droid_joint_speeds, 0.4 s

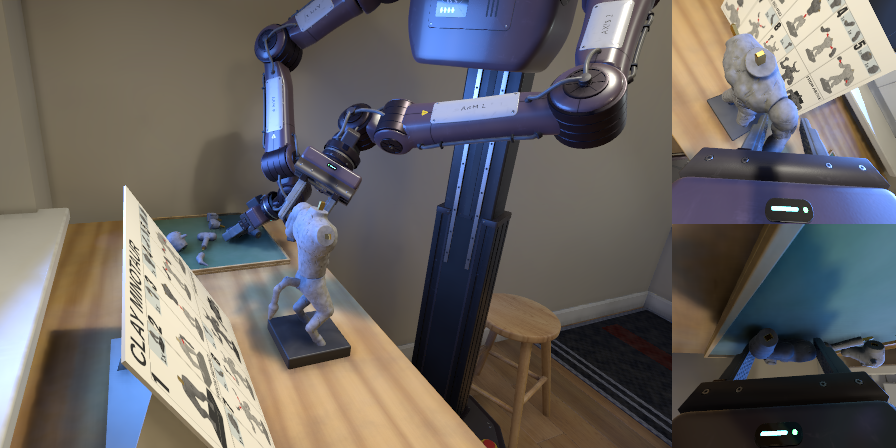R joints 31 51 -98 79 -38 -73 14, 284 -463 23, 16 -75 -64, 98 22 0, 83. L joints 44 10 -95 90 3 -76 -56, 464 -106 199, 69 -6 -72, 35 -85 40, 45. Torso joints 945. Base. Camera 1006 368 474, -76 -55 -36, -61 79 8

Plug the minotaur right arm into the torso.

[0.00, 0.00, 0.00, 0.00, 0.00, 0.00, 0.00, 0.34, -0.08, 0.00, 0.24, 0.43, -0.27, -0.10, -0.23, 0.53, 0.000, 0.000, 0.000, 0.000]
